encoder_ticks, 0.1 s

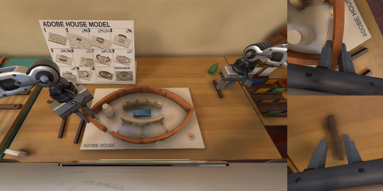R joints 84 61 -112 81 -89 63 -160, 456 -404 45, 0 0 -100, -1 100 0, 34. L joints 56 69 -79 127 -92 77 -78, 271 210 94, -24 -24 -94, -73 68 1, 14. Torso joints 456. Base. Head 0 58. Camera 109 0 514, 53 0 -85, 0 -100 0
3006,2744,773,2973,1036,2760,227,34,2689,2830,1151,3492,998,2922,1158,14,456,0,0,2048,2048,2707

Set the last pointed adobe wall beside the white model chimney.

3006,2744,773,2973,1036,2759,227,34,2657,2801,1130,3475,957,2895,1145,0,456,0,0,2048,2048,2707
